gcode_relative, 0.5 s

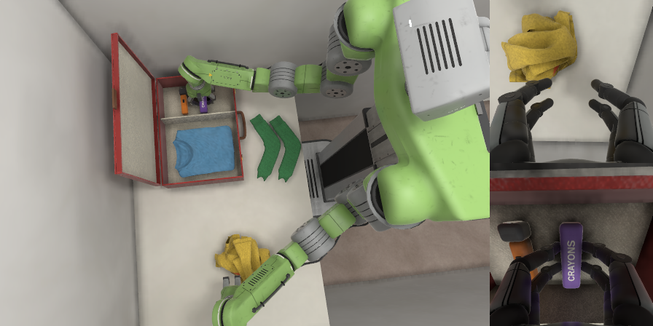R 521 -310 32, 0 0 -100, -100 0 0, 27, tips 18 -21 146, 18 22 146, -18 21 146, -18 -22 146. L 469 438 160, 0 0 -100, 1 100 0, 59, tips 18 37 146, 18 -38 146, -18 -38 146, -18 38 146. Base. Camera 401 219 1257, -2 -19 -98, -99 12 -1

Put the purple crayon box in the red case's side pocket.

T1 G91 G1 X-0.4 Y-0.6 Z-4.1 A0.0 B0.0 C0.0 S12.2
T1 M100 (thumb) 0.0 -1.9 0.7
T1 M100 (index) 0.0 2.3 1.2
T1 M100 (middle) 0.0 2.3 1.7
T1 M100 (ring) 0.0 -1.8 0.9
T2 G91 G1 X0.0 Y0.0 Z0.0 A0.0 B0.0 C0.0 S58.8
